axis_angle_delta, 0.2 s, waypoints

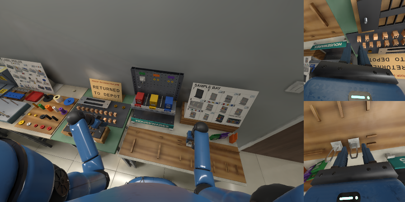R 426 -255 75, 0 0 -100, 12 99 0, 44. L 451 359 216, 35 -23 -91, 53 85 -1, 24. Base. Camera 105 6 925, 62 5 -78, 8 -100 0

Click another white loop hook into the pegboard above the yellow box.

right position: 0.0 0.0 -2.6; rotation: 0.04 -1.00 -0.06 0.2
left position: 0.0 0.0 0.0
base: 0.0 0.0 0.0
